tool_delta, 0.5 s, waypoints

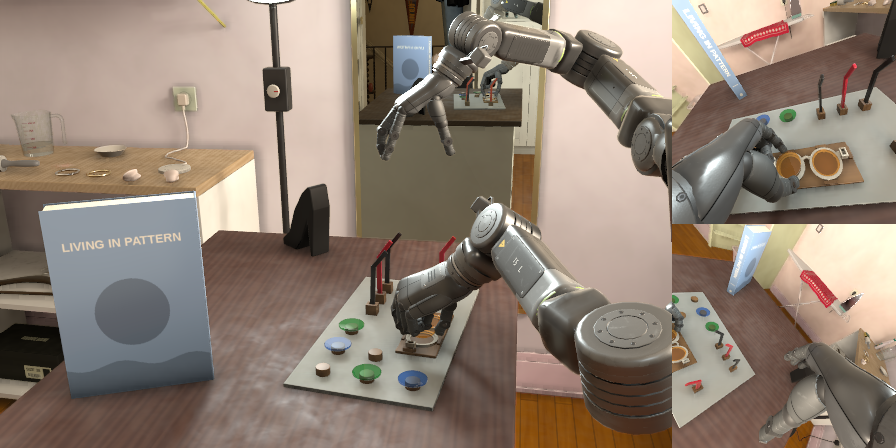R 136 297 1258, 0 100 0, -99 0 -10, 96, tips 15 -12 123, 21 106 124, 4 106 125, -13 107 122, -28 104 102. L 112 507 982, 1 94 34, 100 1 -7, 23, tips 15 -19 124, 15 -72 125, 7 -44 69, -10 -41 62, -21 -40 56. Camera 541, -1 32 95, 100 3 0

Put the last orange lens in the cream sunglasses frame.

R499500501 L499501503501499499497t500497500i500502500m500500501r500500500l500500500
